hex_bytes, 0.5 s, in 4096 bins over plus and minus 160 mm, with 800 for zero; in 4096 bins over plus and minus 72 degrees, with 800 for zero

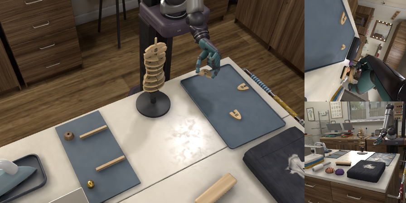R 232 917 957, -34 44 -83, 94 8 -34, 32, tips 14 14 125, 15 77 125, 6 45 62, -10 43 56, -22 42 50. Base. Camera 1950, 1 75 66, 100 -1 0

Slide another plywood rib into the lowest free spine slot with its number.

39E4877C0A55886980D3E800800800800800800800800800800800800800800800800800800
